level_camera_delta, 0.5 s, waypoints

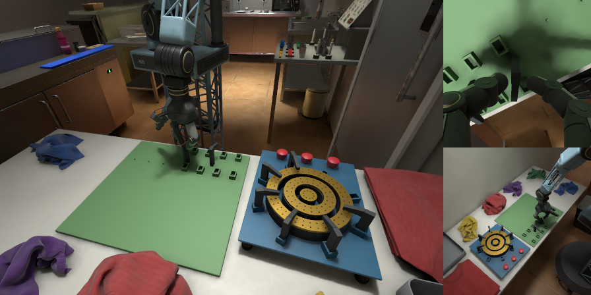R -141 433 617, -4 100 4, -68 -6 73, 23, tips 0 -24 176, 30 125 157, 0 23 178, -30 122 159. Camera 533, -2 60 80, 100 3 0

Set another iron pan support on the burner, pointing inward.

R501511500500500500477t500509500i500500500m500491500r500502498
